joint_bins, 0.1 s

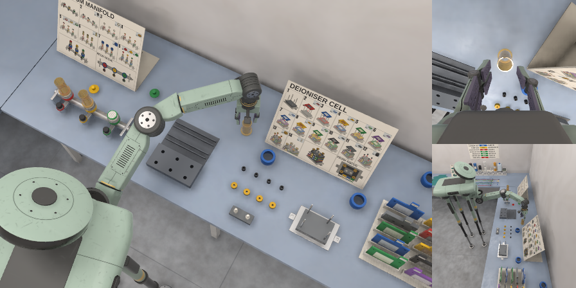R joints 10 106 95 53 74 96 107, 755 -394 117, 0 0 -100, 17 -99 -1, 51. Torso joints 603. Base. Camera -63 -516 1771, 38 12 -92, 25 -97 -2

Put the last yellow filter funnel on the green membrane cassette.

128 127 128 128 128 127 128 109 128 128 128 128
